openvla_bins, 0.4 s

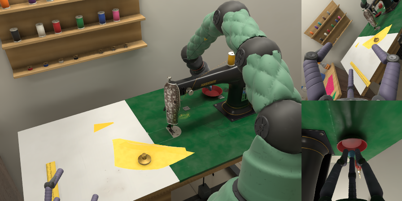R 276 -69 1336, 47 51 72, -83 -4 56, 21. L -181 201 643, 14 -52 84, 96 29 2, 102. Camera 793, -6 -81 -58

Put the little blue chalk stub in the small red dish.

131 133 135 128 128 128 0 128 128 128 128 128 128 255
